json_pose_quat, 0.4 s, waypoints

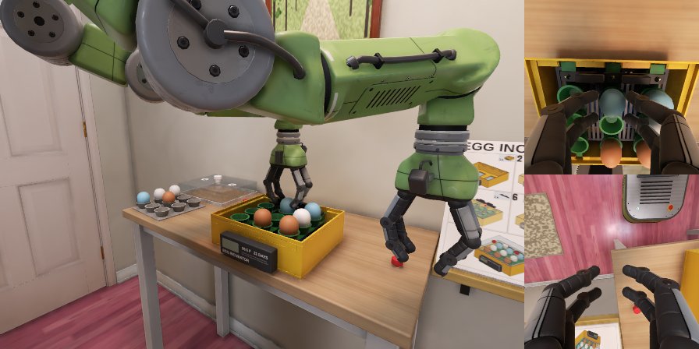R 396 -338 125, 0 0 -100, 0 100 0, 31, tips 18 -24 147, 18 23 147, -18 24 147, -18 -24 147. L 513 6 106, 1 0 -100, 10 -99 0, 38, tips 19 27 146, 18 -27 146, -18 -27 146, -18 28 146. Base. Camera -21 -409 320, 71 67 -21, 69 -73 0
{"right": {"position": [0.396, -0.338, 0.125], "rotation": [0.000, 0.000, 1.000, -0.001], "gripper": 0.031, "thumb": [0.018, -0.024, 0.147], "index": [0.018, 0.023, 0.147], "middle": [-0.018, 0.024, 0.147], "ring": [-0.018, -0.024, 0.147]}, "left": {"position": [0.513, 0.006, 0.106], "rotation": [0.001, -0.999, -0.050, -0.003], "gripper": 0.038, "thumb": [0.019, 0.027, 0.146], "index": [0.018, -0.027, 0.146], "middle": [-0.018, -0.027, 0.146], "ring": [-0.018, 0.028, 0.146]}, "base": [0.000, 0.000, 0.000]}

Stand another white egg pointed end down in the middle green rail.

{"right": {"position": [0.396, -0.339, 0.125], "rotation": [0.001, -0.005, 1.000, -0.001], "thumb": [0.018, -0.023, 0.147], "index": [0.018, 0.022, 0.147], "middle": [-0.018, 0.023, 0.147], "ring": [-0.018, -0.023, 0.147]}, "left": {"position": [0.509, 0.054, 0.168], "rotation": [0.000, -0.981, -0.194, -0.001], "middle": [-0.018, -0.028, 0.146], "ring": [-0.018, 0.027, 0.146]}}
